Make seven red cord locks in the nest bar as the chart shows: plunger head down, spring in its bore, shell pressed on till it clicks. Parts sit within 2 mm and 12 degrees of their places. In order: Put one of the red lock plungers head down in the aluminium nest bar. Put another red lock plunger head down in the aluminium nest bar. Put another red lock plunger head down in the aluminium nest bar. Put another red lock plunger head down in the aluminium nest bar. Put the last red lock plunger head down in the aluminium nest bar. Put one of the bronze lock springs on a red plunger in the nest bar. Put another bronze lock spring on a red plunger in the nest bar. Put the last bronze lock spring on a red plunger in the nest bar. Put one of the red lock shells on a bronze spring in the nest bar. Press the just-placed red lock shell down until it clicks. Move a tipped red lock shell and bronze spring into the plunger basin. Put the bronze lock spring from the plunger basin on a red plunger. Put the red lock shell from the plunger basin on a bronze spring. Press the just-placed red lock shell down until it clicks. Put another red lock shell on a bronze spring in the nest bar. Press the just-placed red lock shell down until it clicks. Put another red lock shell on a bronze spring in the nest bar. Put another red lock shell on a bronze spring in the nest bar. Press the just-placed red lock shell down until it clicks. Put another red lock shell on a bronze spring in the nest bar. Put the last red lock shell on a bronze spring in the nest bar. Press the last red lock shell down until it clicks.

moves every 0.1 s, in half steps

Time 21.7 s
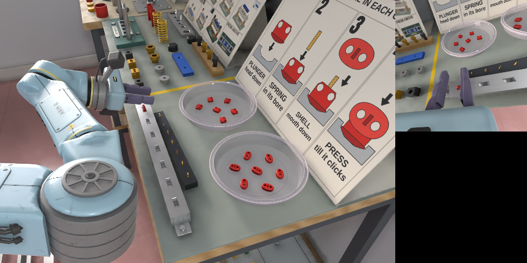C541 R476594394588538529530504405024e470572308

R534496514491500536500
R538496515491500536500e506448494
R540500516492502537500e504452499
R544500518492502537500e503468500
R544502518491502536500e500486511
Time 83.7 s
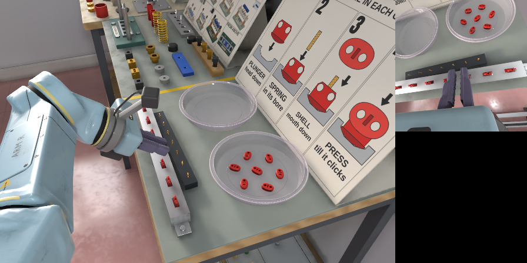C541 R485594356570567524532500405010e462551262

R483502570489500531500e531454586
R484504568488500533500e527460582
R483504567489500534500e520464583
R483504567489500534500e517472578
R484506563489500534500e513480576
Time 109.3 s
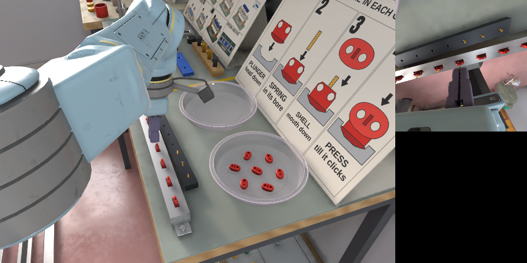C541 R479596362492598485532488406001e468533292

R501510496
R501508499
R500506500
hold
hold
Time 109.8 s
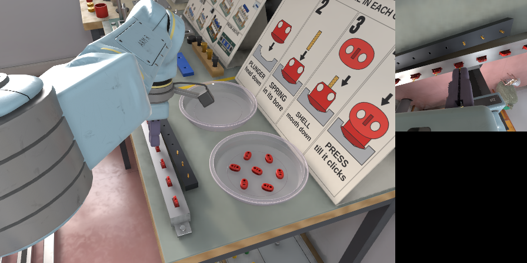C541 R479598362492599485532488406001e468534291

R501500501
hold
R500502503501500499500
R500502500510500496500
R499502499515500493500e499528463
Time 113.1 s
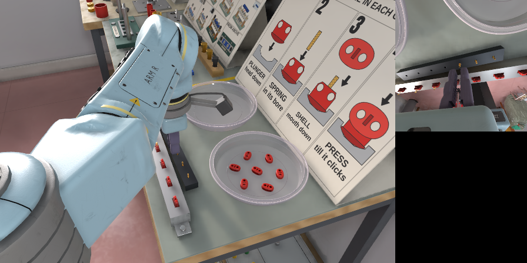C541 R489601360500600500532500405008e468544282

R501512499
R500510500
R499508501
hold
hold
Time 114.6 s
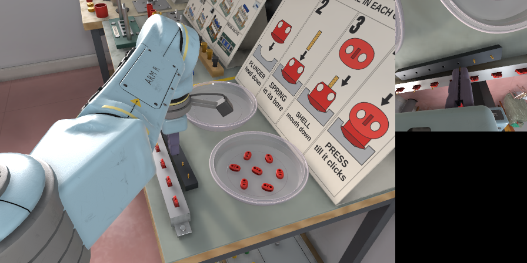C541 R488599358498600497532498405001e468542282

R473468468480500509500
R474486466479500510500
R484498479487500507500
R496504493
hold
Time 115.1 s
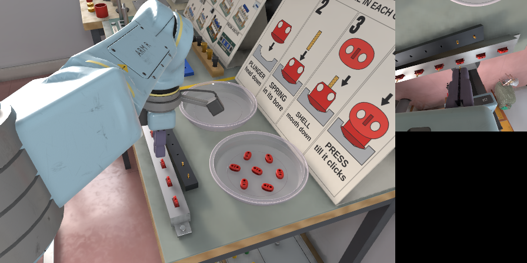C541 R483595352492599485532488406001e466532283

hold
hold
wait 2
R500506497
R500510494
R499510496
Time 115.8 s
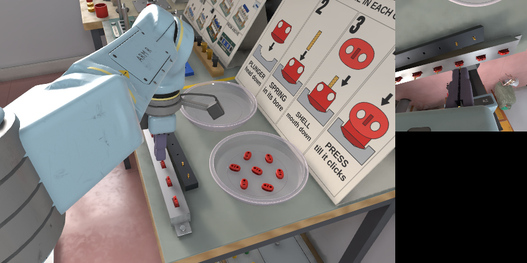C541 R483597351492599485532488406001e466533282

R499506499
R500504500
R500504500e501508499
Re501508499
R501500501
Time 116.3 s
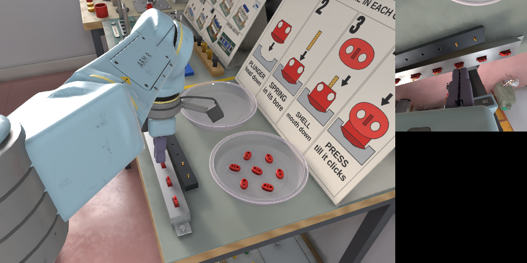C541 R483598351492599485532488406001e467535282

R503500503
R501502501501500499500
R500502500508500497500
R499502499515500493500
R499504499521500490500
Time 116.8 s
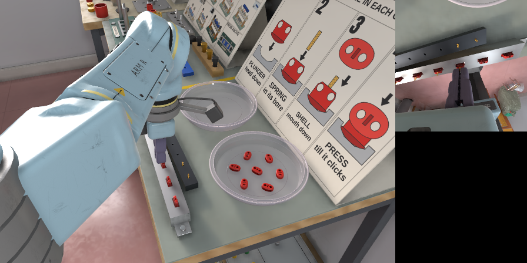C541 R483598352496600493532494405001e466537279

R499504499520500491500e492536456
R500504497511500494500
R500504500503500497510
R500502500501500499503
hold
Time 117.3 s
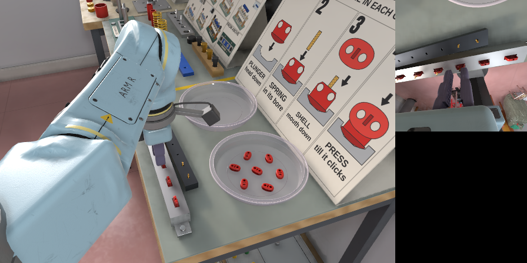C541 R483599351500600500532500405013e465542273

R500500497
R500500497
hold
hold
hold
R500492500
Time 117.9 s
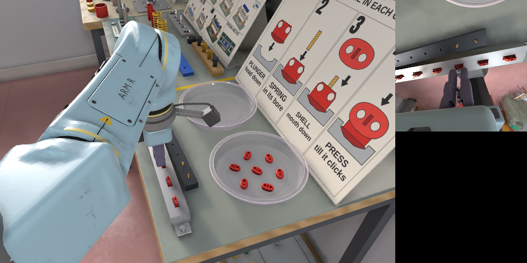C541 R483599351500600500532500405008e465542272

R503482500
R516478504e502492507
R528484508e506500517
R536506509e509514520
R534526508e509524517
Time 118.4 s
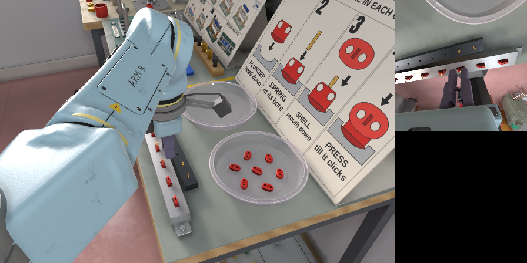C541 R488596352500600500532500405008e466541274

R523526505e507524513
R506514503
R500504500
hold
hold
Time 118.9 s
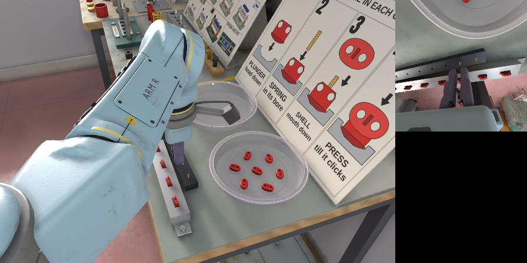C541 R491600353500600500532500405008e466544276

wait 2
R503508500
R507514498
R504514499
R501510499
R500508500
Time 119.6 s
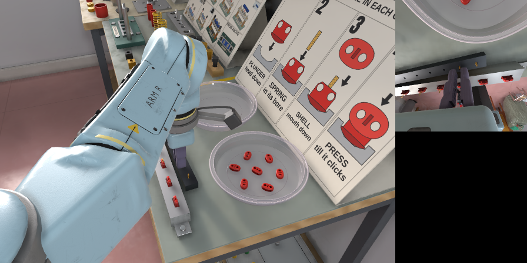C541 R492602353500600500532500405008e467546276

R500506500
R500504500
hold
hold
R500500500500500500492
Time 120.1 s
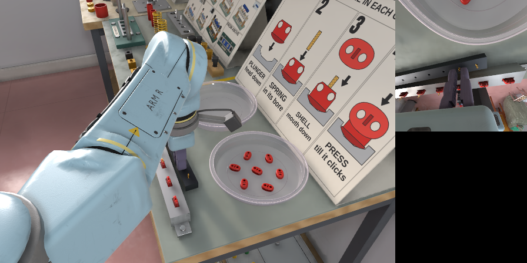C541 R492603353500600500532500405008e467547276

hold
hold
hold
hold
hold
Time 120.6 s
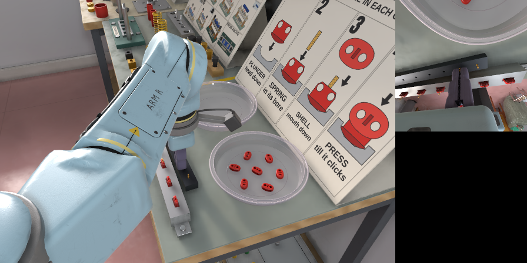C541 R492603353500600501532501405001e467547276

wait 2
R500492500
R499480496499500501500e499490499
R490464479490500504500
R481456459483500509500
R475466451480500509500
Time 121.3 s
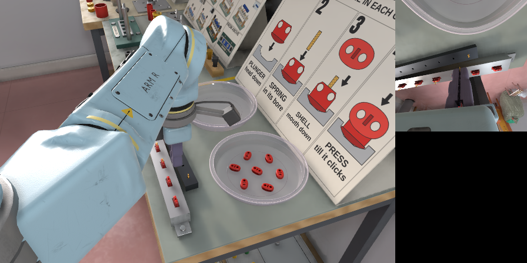C541 R490596348497600494532495405001e465539275

R478488454482500510500e490462493
R485500469487500507500e496484499
R496504490494500503500e500500500
R499504499e501502501
hold
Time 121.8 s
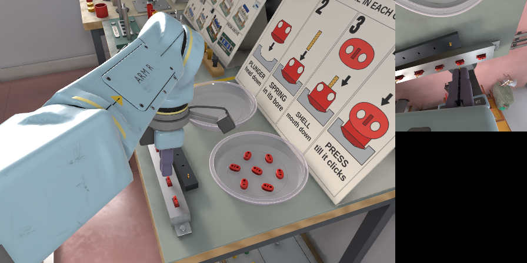C541 R486595342492598485533488406001e464534274

hold
hold
hold
R500504497
R500510494
R500510497
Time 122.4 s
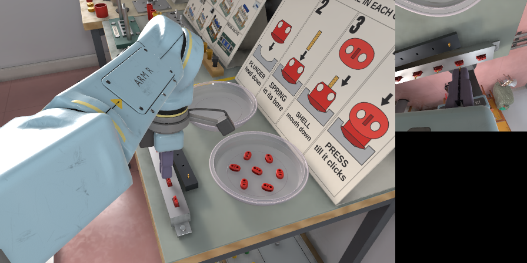C541 R486596341492599485532488406001e464535273

R500506500
R500504500
R501504499
hold
R501502501
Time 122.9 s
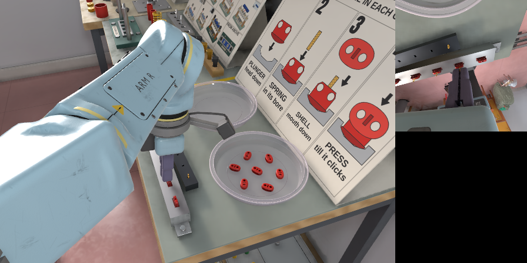C541 R486598341492599485532488406001e464535273

R500502503
R500502503501500499500
R500502500510500496500
R500502497517500491500
R500502497520500491500e489540456
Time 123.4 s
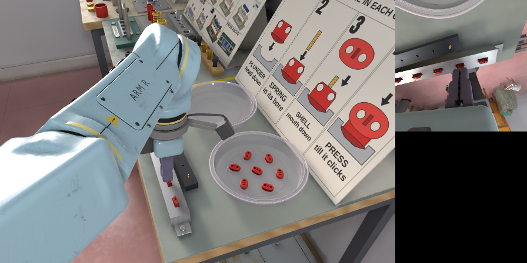C541 R487598341496600491532493406001e463538269

R499504499520500491500
R499504499511500494500
R499504499503500497510
R501504501501500499503
hold
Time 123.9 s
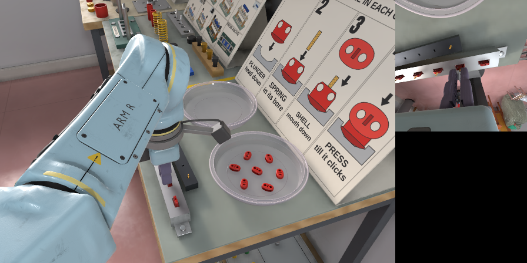C541 R486599341500600500532500405010e462544264

R500500497
hold
hold
hold
R500490500
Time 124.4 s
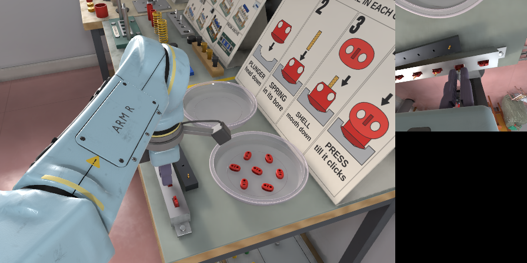C541 R486599341500600501532500405008e462544263

R501482501
R516478510
R529482519e510492527
R533504523499500501500e515510531
R529526522e515524528
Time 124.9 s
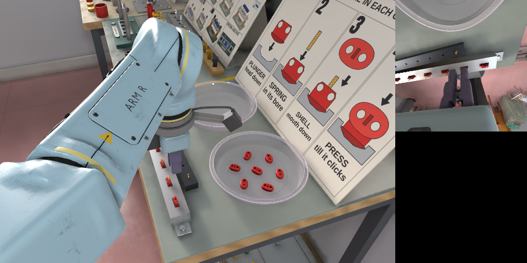C541 R491596344500600500532500405008e463542268

R519526512e510524518
R507516504
hold
R500502500
hold
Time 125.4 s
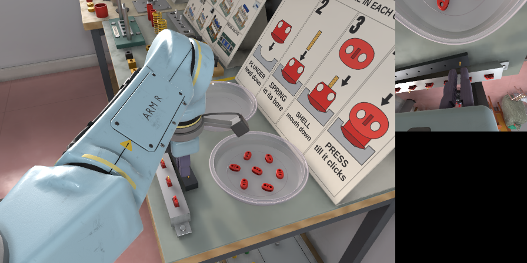C541 R494600346500600500532500405008e465545270

hold
hold
R503506500
R506512500
R506514500
R500512500
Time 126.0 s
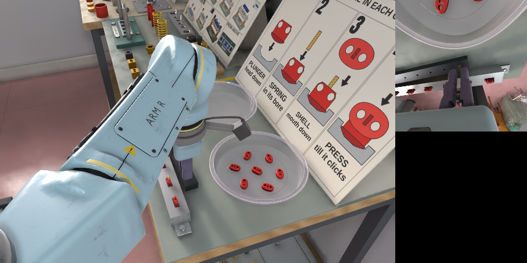C541 R495602346500600500532500405008e465547270

R500510500
R500506500
R500504500
hold
hold
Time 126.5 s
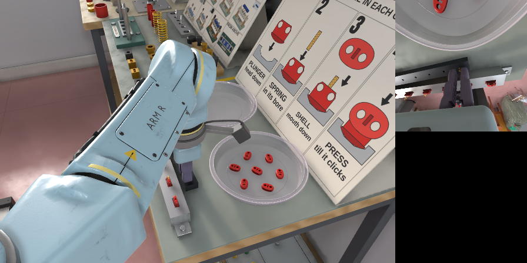C541 R495603346500600500532500405008e465548270

R500500500500500500492
hold
hold
hold
hold
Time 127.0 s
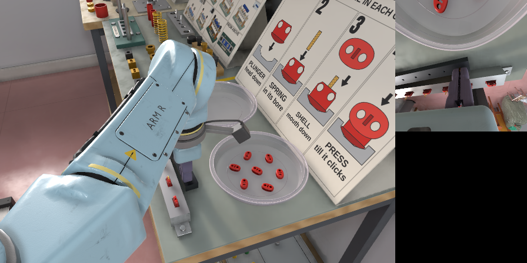C541 R494603346500600500532500405001e465548270

hold
R500490500
R500482497
R495472485494500503500e496474496
R490466470489500506500e493462493
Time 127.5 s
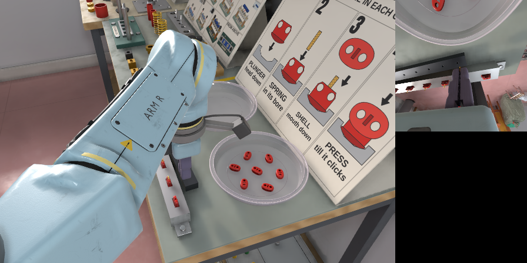C541 R494599343498600497532498405001e464545270

R485466455486500506500e487452485
R484476445485500507500e484456479
R485488449486500509500e486468480
R487498462487500507500e491478492
R491504480490500504500
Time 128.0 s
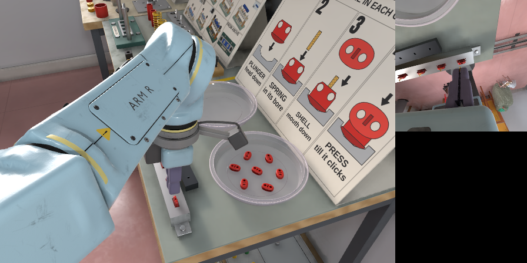C541 R490595332493599485533488406001e461535266

R497506494
hold
R501502501
hold
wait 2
R500504497
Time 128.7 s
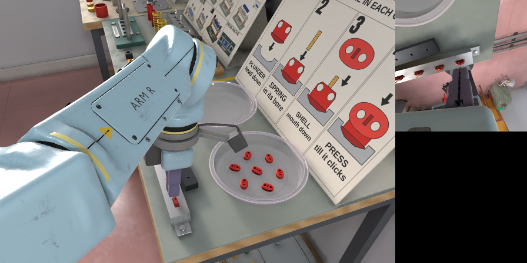C541 R490595332492598484533487406001e461535266

R500510494
R500510494
R500508497
hold
R500504500
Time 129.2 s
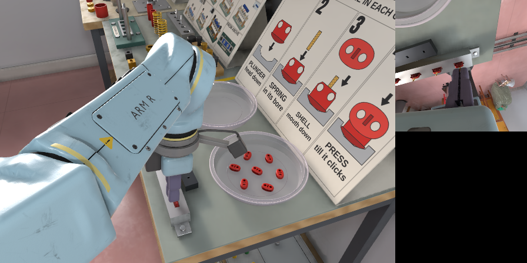C541 R490597331492598484533488406001e461536265

R501502501
hold
R501500501
R501502501501500499500
R500502500510500496500
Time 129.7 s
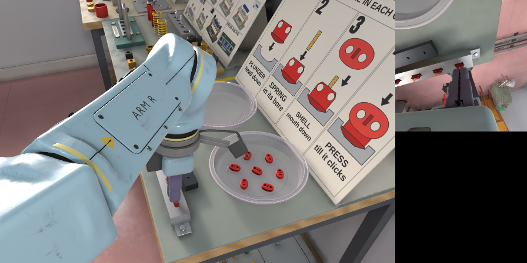C541 R490598331493599484533488406001e461536266

R499502499518500493500e488534461
R499504496521500490500
R499506499518500490500
R500504500511500494500
R500502500504500499510
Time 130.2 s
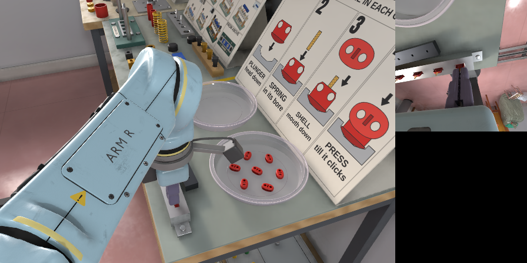C541 R490599331500600500532500405001e458544256

R500502500500500500503
R500502500500500500500
R501500499
R500500497
R500500497
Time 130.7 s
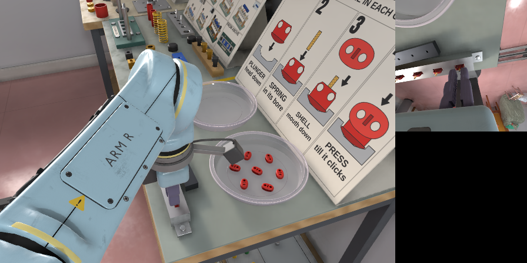C541 R490599330500600500532500405008e458545256

hold
hold
R500492500
R501482501500498500521e499492499
R506480506500486500500e503498506
R514486511500474500500e509508514
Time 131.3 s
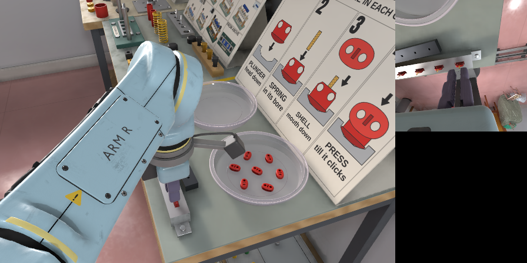C541 R490596331500600500536500407015e458544256

R526490519500468500500e516514527
R534492528500466500500e520514536
R543494536500466500500e523516545
R550498540500468500500e525518552
R553502543500468500500e526526559
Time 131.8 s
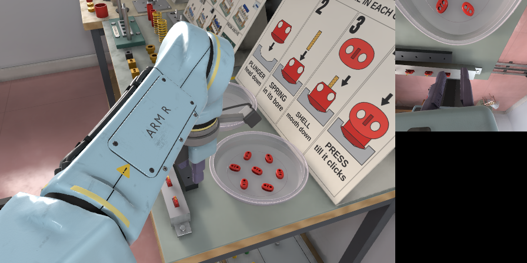C541 R501594338500600500563500422029e463548267

R554506544500468500500e525526563
R554508544500466500500e524528567
R552508542500468500500e519530563
R547508537500468497500
R540512530500468497500
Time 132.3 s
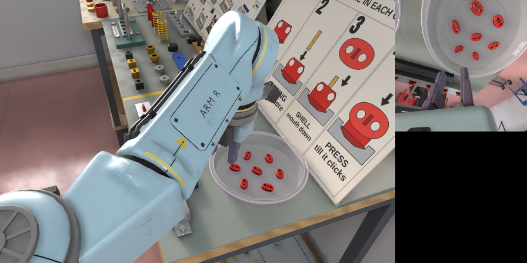C541 R515596350499600500583501445029e469555284

R529516522500466500500
R517514514500470500500
R507512507501482499500
R503510503
hold
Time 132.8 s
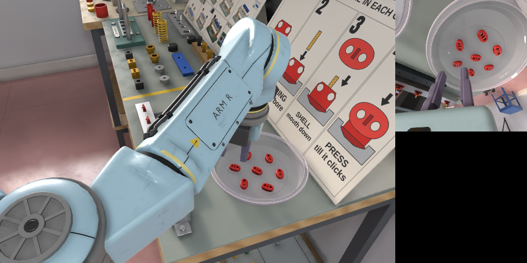C541 R519599353499600501593501464029e470559290

hold
R500500500
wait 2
R503518500e499520501
R506534500e497534503
R504534499
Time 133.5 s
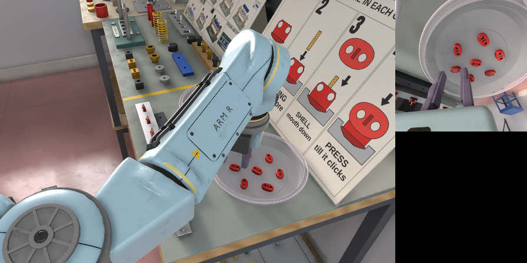C541 R520604353500600501593501463029e470563290

R500520500
R500514500
R500510500
hold
R500500500
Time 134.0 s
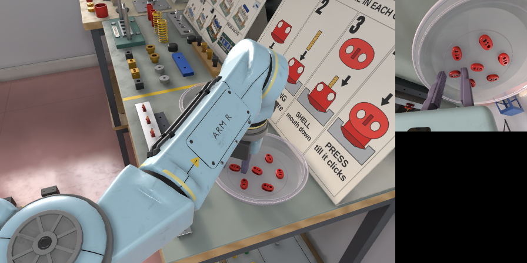C541 R520607353500600501593501463029e470566290

R500500500500500500490
hold
hold
hold
R500500500500500500496
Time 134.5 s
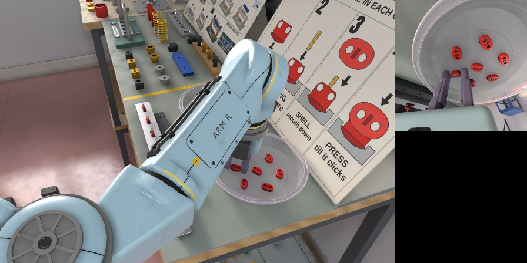C541 R520607353500600501593500463021e470566290

hold
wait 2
R500492500
R500484500501500499500
R497476503504508487500
R494472506509514476500e494504466
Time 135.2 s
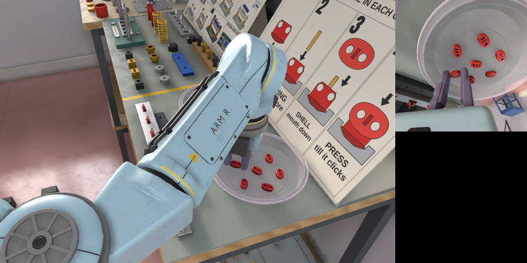C541 R520604353504600502592497461021e470564288

R487470507511516472500e491510461
R482472513514518471500e491510463
R475472520515518470500e491506466
R471474525515516470500e492506473
R464474529516516471500e494506480
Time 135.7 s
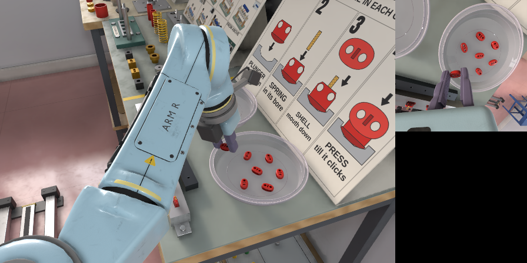C541 R514596358532594511581479446021e468566279

R461478532518516473500e496508487
R457478533518516473500e497508494
R454482536518514473500e499510499
R453484538519514474500e502508510
R453486540519514474500e503514514
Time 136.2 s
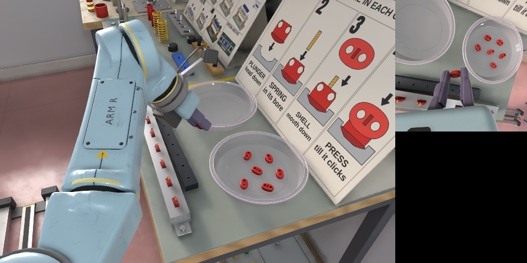C541 R504591366554582519567471432021e467568278

R451488542521512473500
R450490540521512473500
R450492540524512473500e506516534
R450494540524512473500e506526539
R454498536524510476500e502536544
